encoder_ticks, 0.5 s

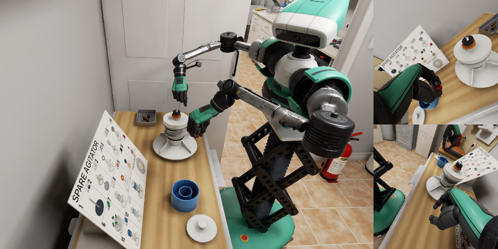R joints 94 59 -101 92 128 -65 -55, 450 -190 139, -21 4 -98, 17 99 0, 8, tips 15 30 124, 15 63 125, 6 43 74, -10 40 66, -22 39 60. L joints 109 65 -105 132 59 -73 73, 436 175 206, 0 1 -100, -100 -1 0, 7, tips 15 -34 125, 24 -57 125, 6 -54 126, -10 -42 57, -22 -42 52. Torso joints 320. Base. Camera 570 923 751, -10 -83 -56, -99 8 6
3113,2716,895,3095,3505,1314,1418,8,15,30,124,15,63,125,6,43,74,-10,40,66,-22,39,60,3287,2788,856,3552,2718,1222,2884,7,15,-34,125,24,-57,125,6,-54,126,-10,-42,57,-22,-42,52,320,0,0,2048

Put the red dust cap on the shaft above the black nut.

3110,2714,894,3093,3506,1316,1415,8,15,30,124,15,64,125,6,43,74,-10,40,66,-22,39,60,3317,2526,911,3366,2809,1174,2937,0,15,-41,123,23,-53,124,6,-51,124,-11,-42,57,-22,-42,52,322,0,0,2048
